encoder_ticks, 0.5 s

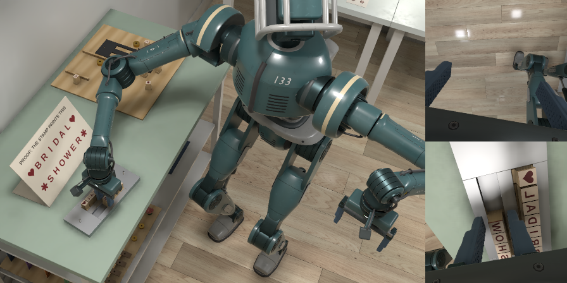R joints 65 37 -75 76 -109 83 30, 537 -239 42, 1 0 -100, 12 -99 0, 30. L joints -40 84 67 120 100 -115 27, 296 433 302, 0 0 -100, 0 -100 0, 110. Torso joints 380. Base. Camera 1044 499 1456, -50 -35 -79, -63 78 5
2783,2474,1191,2910,804,2998,2389,30,1590,3003,2810,3413,3184,737,2357,110,380,0,0,2048

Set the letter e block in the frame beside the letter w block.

2777,2630,1220,3112,831,3047,2503,30,1590,3003,2810,3414,3184,737,2358,110,380,0,0,2048
